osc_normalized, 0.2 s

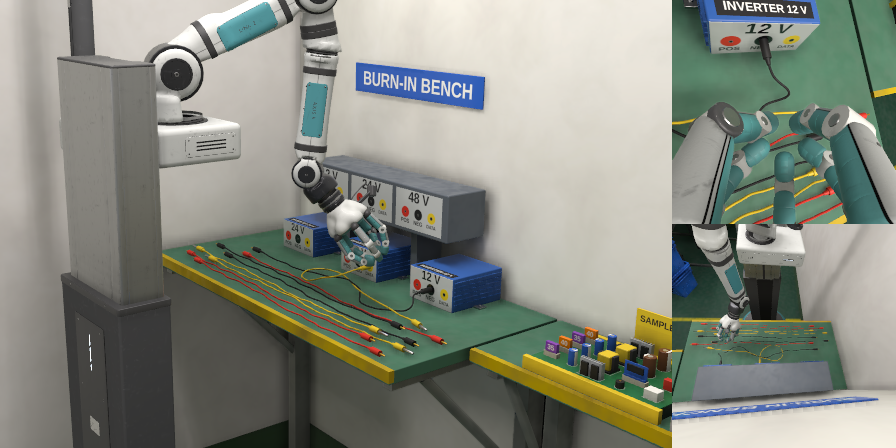R 458 -219 142, 46 -44 -77, -83 -52 -20, 26, tips 0 -21 147, 20 -6 147, 12 17 147, -12 17 147, -20 -7 147. Base. Camera -895 -1759 752, 60 76 -25, 78 -62 1

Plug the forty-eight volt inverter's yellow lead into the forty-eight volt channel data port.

[0.038, -0.053, -0.047, 0.002, -0.002, -0.220, 0.67, 0.000, 0.000, 0.000, 0.000, 0.000, 0.000, 0.000, 0.000, 0.000, 0.000, 0.000, 0.000, 0.000, 0.000, 0.000, 0.000, 0.000, 0.000]
